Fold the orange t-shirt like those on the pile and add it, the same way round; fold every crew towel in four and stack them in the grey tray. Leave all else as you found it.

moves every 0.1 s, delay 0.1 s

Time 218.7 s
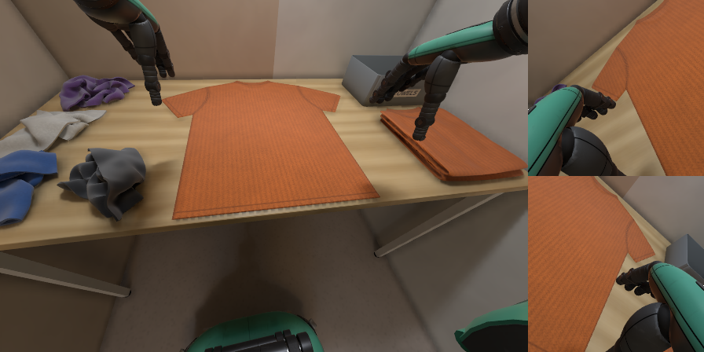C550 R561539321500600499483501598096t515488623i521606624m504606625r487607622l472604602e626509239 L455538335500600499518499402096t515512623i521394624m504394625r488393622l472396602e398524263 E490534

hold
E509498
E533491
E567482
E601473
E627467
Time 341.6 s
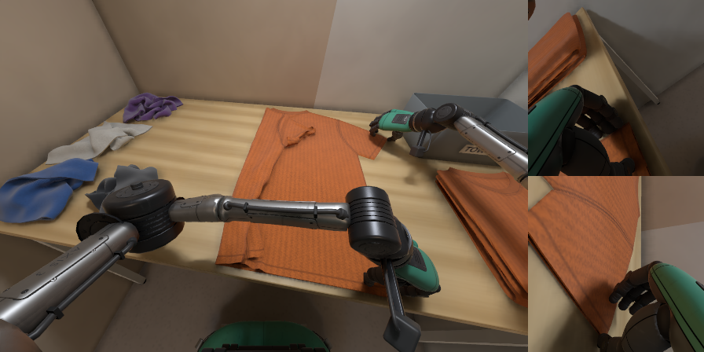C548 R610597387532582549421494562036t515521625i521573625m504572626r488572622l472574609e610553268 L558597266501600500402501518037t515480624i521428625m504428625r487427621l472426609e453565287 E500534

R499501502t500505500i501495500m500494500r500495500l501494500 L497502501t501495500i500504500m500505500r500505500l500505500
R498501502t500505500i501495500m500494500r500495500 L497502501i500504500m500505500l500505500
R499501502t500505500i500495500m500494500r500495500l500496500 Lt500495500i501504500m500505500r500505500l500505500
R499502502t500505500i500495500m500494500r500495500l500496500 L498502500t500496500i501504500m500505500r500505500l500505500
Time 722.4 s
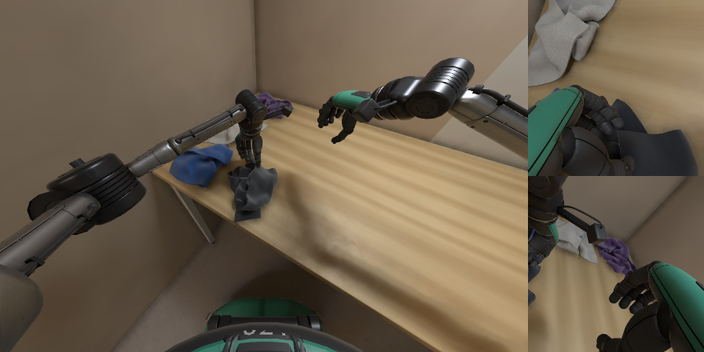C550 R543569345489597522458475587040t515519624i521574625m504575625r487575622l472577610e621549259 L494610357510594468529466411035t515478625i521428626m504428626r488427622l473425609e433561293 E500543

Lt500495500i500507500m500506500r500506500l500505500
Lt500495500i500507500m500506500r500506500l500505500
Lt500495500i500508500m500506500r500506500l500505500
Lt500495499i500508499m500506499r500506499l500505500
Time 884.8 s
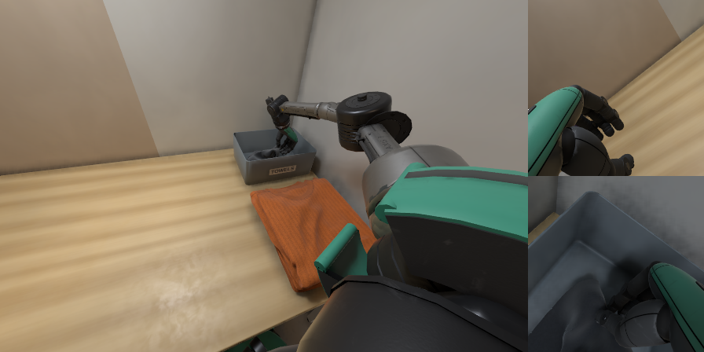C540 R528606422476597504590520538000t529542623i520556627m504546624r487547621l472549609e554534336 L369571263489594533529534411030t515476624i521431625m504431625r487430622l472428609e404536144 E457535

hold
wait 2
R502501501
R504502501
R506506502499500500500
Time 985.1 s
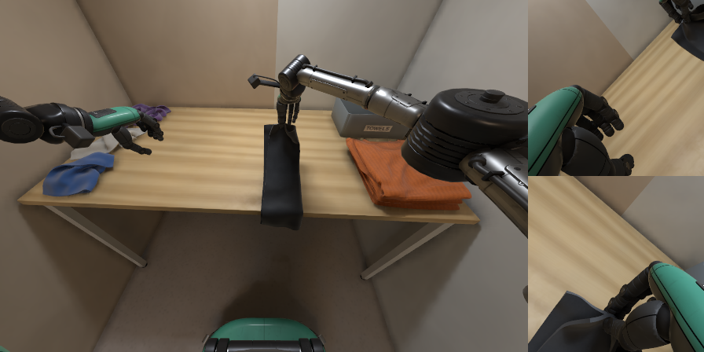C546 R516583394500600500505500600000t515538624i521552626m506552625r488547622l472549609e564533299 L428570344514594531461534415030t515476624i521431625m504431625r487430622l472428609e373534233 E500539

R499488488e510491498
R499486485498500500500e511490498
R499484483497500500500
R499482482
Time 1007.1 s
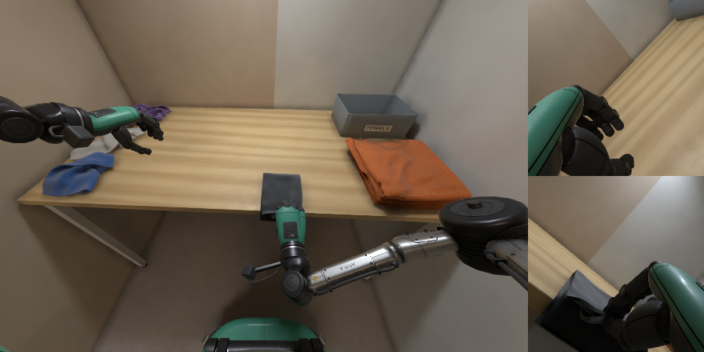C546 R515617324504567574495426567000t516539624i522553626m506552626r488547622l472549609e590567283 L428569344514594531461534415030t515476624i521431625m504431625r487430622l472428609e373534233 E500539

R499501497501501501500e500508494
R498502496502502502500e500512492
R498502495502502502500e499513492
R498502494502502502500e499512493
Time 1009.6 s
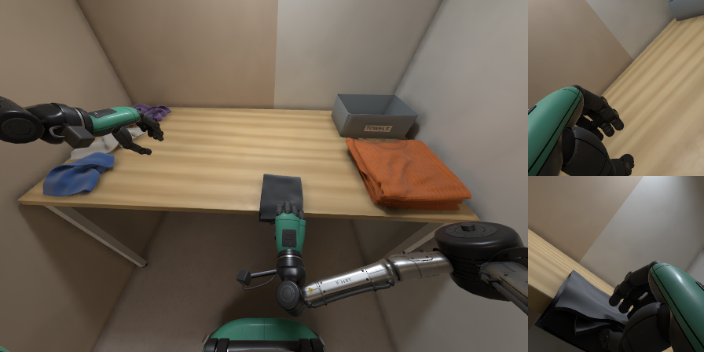C546 R514618320504564576504424564036t514522624i520574623m502572624r488568622l472568610e591576276 L428570344514594531461534415030t515476624i521431625m504431625r487430622l472428609e373534233 E500539

R500499496t501487501i501510502m502515501r500516500l501516499
R500500496501500500500t500490500i501509501m501512500r500514500l501511498e502505494
R500501497m500507500l501507497e502508491
R501502498t500497500e502507492
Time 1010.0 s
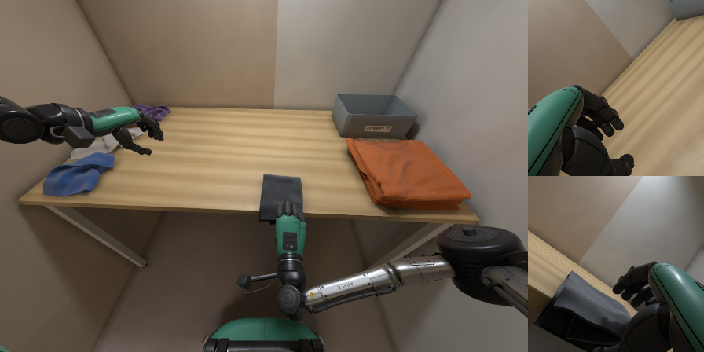C546 R514618319504564577504423563072t515503624i521591625m504591625r488589622l473588609e591577274 L428570344514594531461534415030t515476624i521431625m504431625r487430622l472428609e373534233 E500539

R500502499e501504496
R500504500501500500500
R500505501
R500507501
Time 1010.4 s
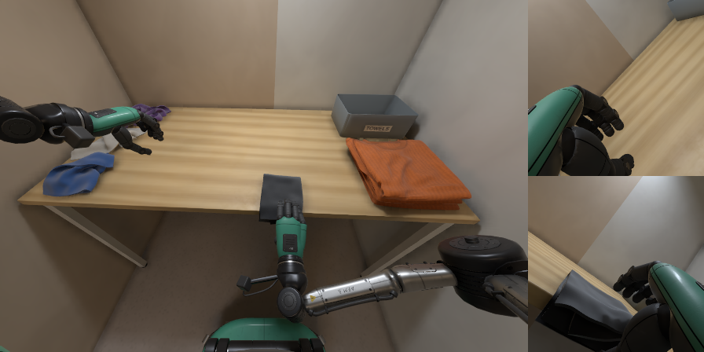C546 R514619318504563578504422563078t515500624i521593625m504594625r488593622l473591608e592579272 L428569344514594531461534415030t515476624i521431625m504431625r487430622l472428609e373534233 E500539

R500507502
R500508502
R500508502501500500500
R500508502
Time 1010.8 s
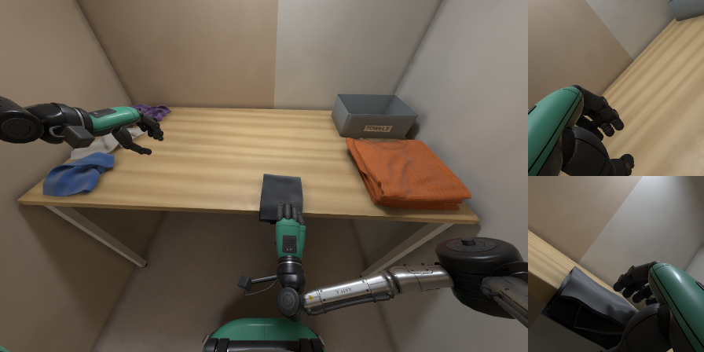C546 R514622319504563578504422563078t515500624i521593625m504594625r488593622l473591608e591580272 L428569344514594531461534415030t515476624i521431625m504431625r487430622l472428609e373534233 E500539

R501507504
R501506504
R500506505501500500500
R500505505
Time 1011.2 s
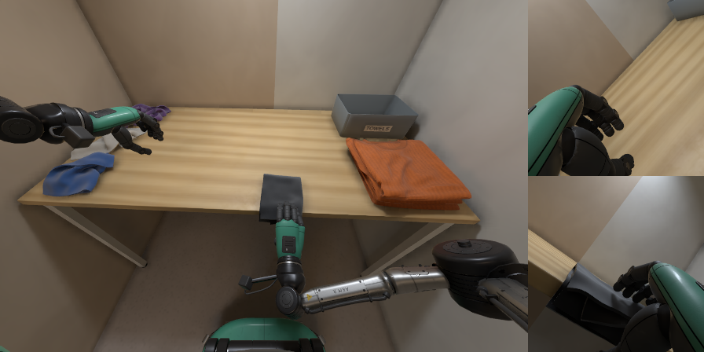C546 R515625320504562578504421562078t515500624i521593625m504594625r488593622l473591608e590581271 L428569344514594531461534415030t515476624i521431625m504431625r487430622l472428609e373534233 E500539

R500503505
R500502505
R500501505
R500500505501500499500
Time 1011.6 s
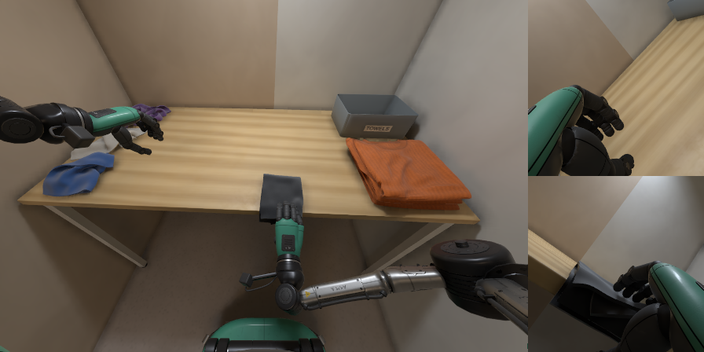C546 R514626322504561579504421561078t515500624i521593625m504594625r488594622l473591608e590582272 L428569344514594531461534415030t515476624i521431625m504431625r487430622l472428609e373534233 E500539

R500499504
R500498503
hold
hold
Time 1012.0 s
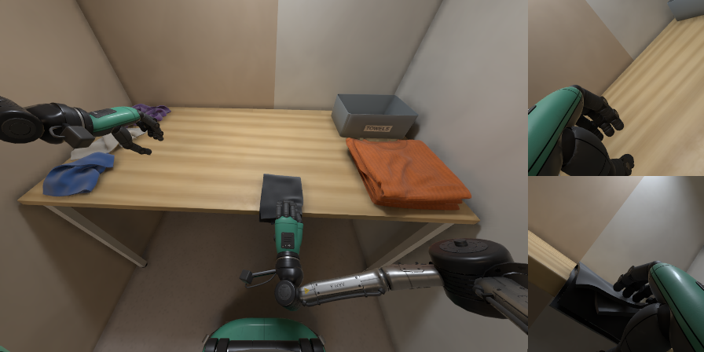C546 R514626324504560580503420560078t515500624i521593625m504594625r488594622l473591608e589581272 L428570344514594531461534415030t515476624i521431625m504431625r487430622l472428609e373534233 E500539

hold
R500498500502500500500t500494500i500506500m500505500r500506500l499507497
R499497501504500500500m500506500
R499497502505500500500l499507497
R500497504505500500500l499505498e496499504
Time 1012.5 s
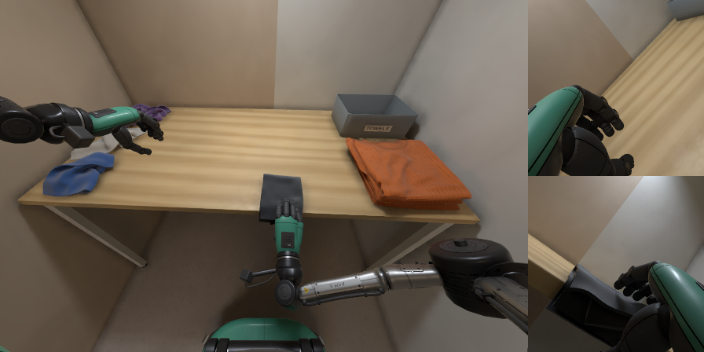C546 R514625324504559581503419559085t515497625i521597625m504596625r488597622l473593608e589582272 L428569344514594531461534415030t515476624i521431625m504431625r487430622l472428609e373534233 E500539

R501497506505500500500
R500497507505500500500
R499499509504500500500
R500499510
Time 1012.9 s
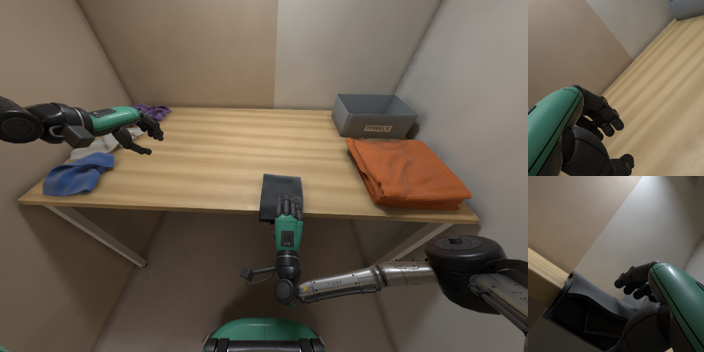C546 R514624327504552585503415552090t515494624i521599625m504599625r488600622l472599605e587581273 L428569344514594531461534415030t515476624i521431625m504431625r487430622l472428609e373534233 E500539

R500499510501500500500
R500499509
R500498507
R500497505
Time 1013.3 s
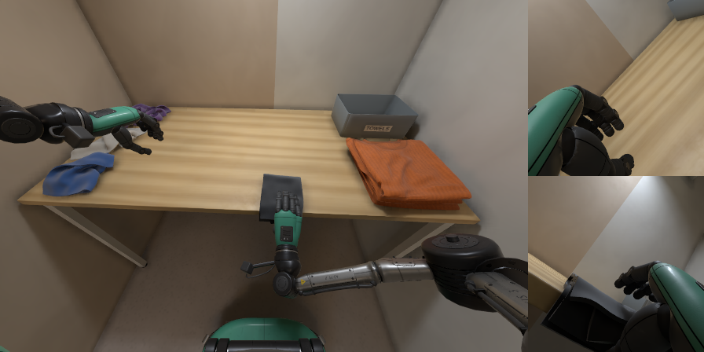C546 R514624331505550586503414550090t515494624i521599625m504599625r488600622l472599605e587581274 L428569344514594531461534415030t515476624i521431625m504431625r487430622l472428609e373534233 E500539

hold
hold
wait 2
R500500498t500506500i500494500m500494500r500495500l500496502
R500499496t500511500i500488500m500488500r500489500l500491504
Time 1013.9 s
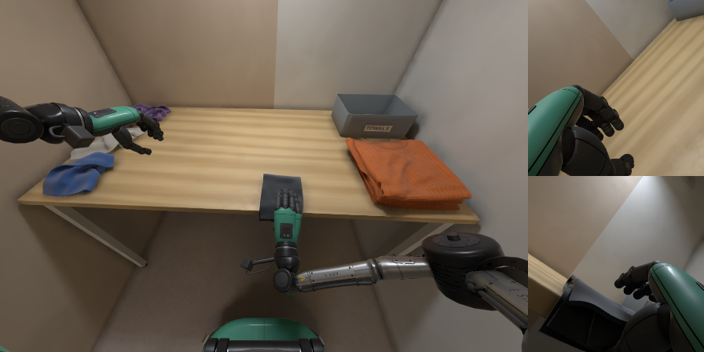C546 R514623332504550586503414550090t515494624i521599625m504599625r488599622l472599605e587581274 L428569344514594531461534415030t515476624i521431625m504431625r487430622l472428609e373534233 E500539

R500499494t500511500i500488500m500488500r500489500l501490504
R500498493t500511500i500488500m500488500r500489500l501489502
R499498492t500511500i500488500m500488500r500488500l500488501
R500497492499500500500t500511500i500495500m500494500r500490500l500491500
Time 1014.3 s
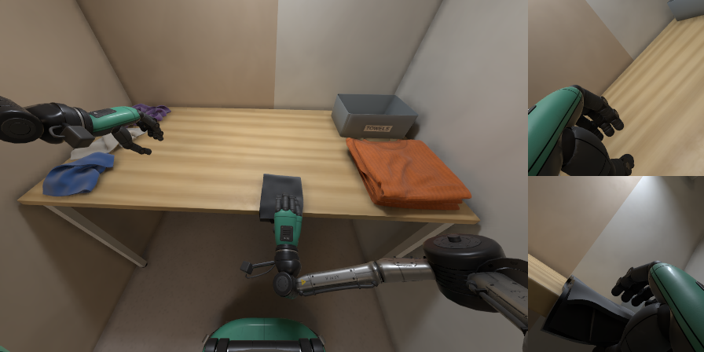C546 R514622330504551586503414550061t515508625i521584625m504584625r488586622l473585610e587581274 L428569344514594531461534415030t515476624i521431625m504431625r487430622l472428609e373534233 E500539

R500496493t500503500i500495500m500495500r500495500l500497500
R500495493499500500500t500502500m500497500r500497500l500499500e502497502
R500496494t500499500i500499500m500499500r500497500l500498500
R500496494t500509499i500496500m500498500r500495500l500495500
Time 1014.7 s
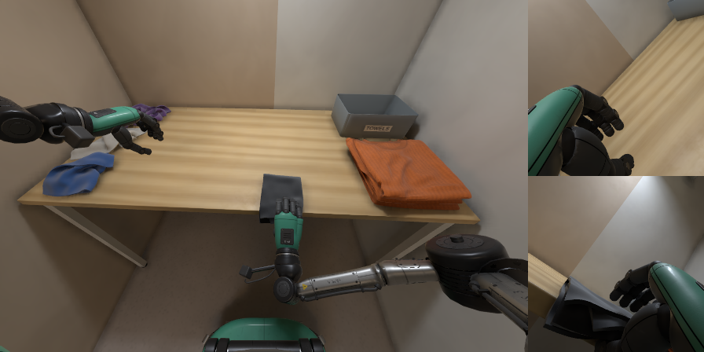C546 R514621327504552586503414551048t515514625i521577625m504578625r488578622l473580610e588581273 L428569344514594531461534415030t515476624i521431625m504431625r487430622l472428609e373534233 E500539

R500495496499500500500t500502500i500499500m500499500r500500499l500500499
R500495497t500506499i500496499m500498499r500498500l500498500
R500495498t500499500i500501500m501500500r500502500l500502500
R500497498499500500500t500499500
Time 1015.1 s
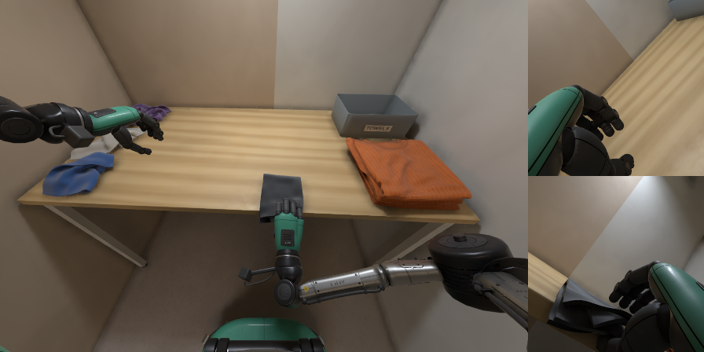C546 R514619325504553585503415553040t515519624i521574625m504576625r488575622l473577609e589580274 L428569344514594531461534415030t515476624i521431625m504431625r487430622l472428609e373534233 E500539

R500497499r500502500l500502500
R500497499
Rm499500500
R500499500499500500500
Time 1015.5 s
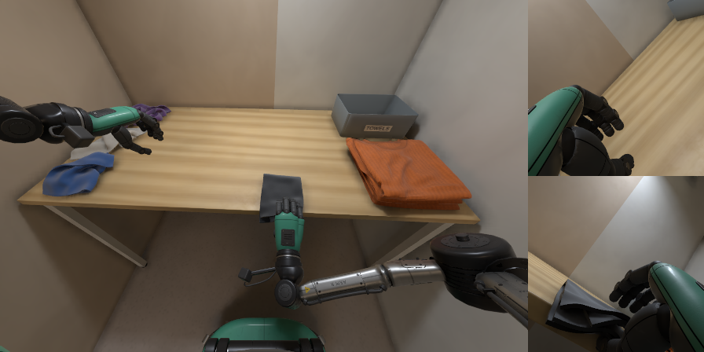C546 R514618324504553584503415553043t515518624i521576625m505576625r488577622l473579609e589580273 L428569344514594531461534415030t515476624i521431625m504431625r487430622l472428609e373534233 E500539

hold
hold
hold
R500501501t500505500i500495500m500495500r500495500l500496500
R501502502
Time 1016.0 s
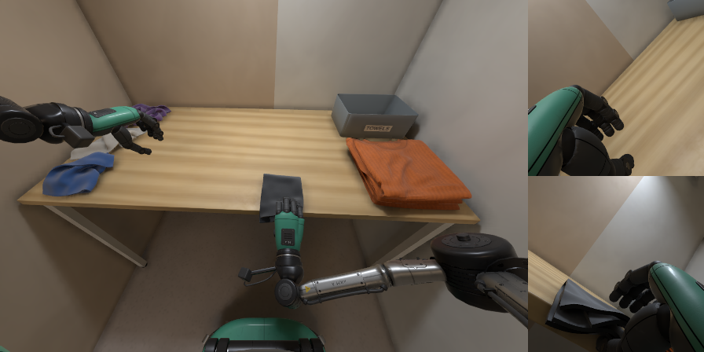C546 R514618325504554584503416554043t515517624i521576625m504576625r488577622l473579609e590580273 L428569344514594531461534415030t515476624i521431625m504431625r487430622l472428609e373534233 E500539

R500502503t500505500i500495500m500495500r500495500l500496500
R500502503t500504500i500495500m500495500r500495500l500495500
R500502503t500504500i500495500m500495500r500495500
R500502502t500504500i500495500m500495500r500495500l500495500
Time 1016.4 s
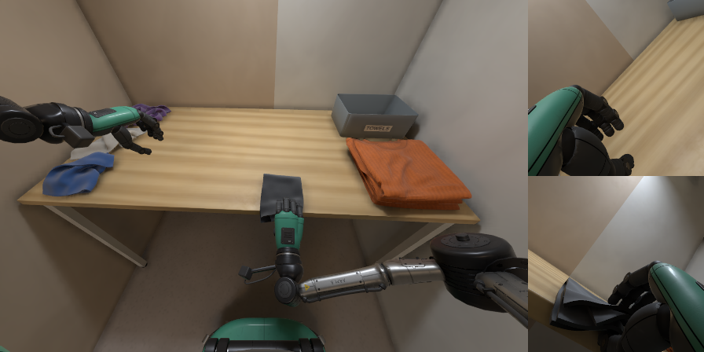C546 R514619326504554584503416554031t515523624i521569625m504569625r488569622l472572609e589580273 L428569344514594531461534415030t515476624i521431625m504431625r487430622l472428609e373534233 E500539

R500501500t500505500i500495500m500495500r500495500l500495500
R500501498t500505500i500495500m500495500r500495500l500495500
R500501498t500505500i500494500m500495500r500495500l500495500
R500502498t500505500i500494500m500495500r500495500l500494500
